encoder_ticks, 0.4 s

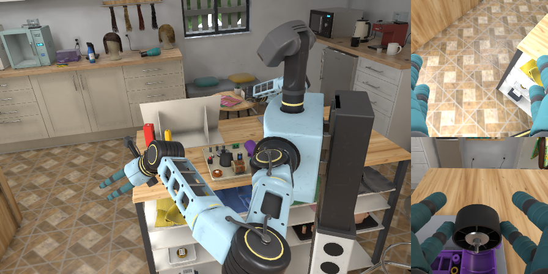R joints 67 96 -94 73 -137 112 35, 128 -762 185, -83 -48 -29, -51 86 2, 66, tips 19 -41 131, 19 41 131, -19 30 131, -19 -36 132. L joints 80 99 -63 139 -99 52 -60, 463 275 316, 75 -25 -61, -32 -95 0, 112, tips 19 66 131, 19 -66 131, -19 -66 131, -19 66 131. Torso joints 686. Base. Camera -4 841 793, 33 -83 -46, -94 -34 -6
2810,3138,980,2879,486,3321,2451,66,19,-41,131,19,41,131,-19,30,131,-19,-36,132,2956,3174,1334,3632,917,2641,1363,112,19,66,131,19,-66,131,-19,-66,131,-19,66,131,686,0,0,2048

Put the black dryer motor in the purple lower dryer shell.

2795,3123,959,2863,507,3298,2476,66,19,-41,131,19,41,131,-19,14,128,-19,-22,130,2956,3173,1334,3631,917,2641,1363,112,19,66,131,19,-66,131,-19,-66,131,-19,66,131,686,0,0,2048
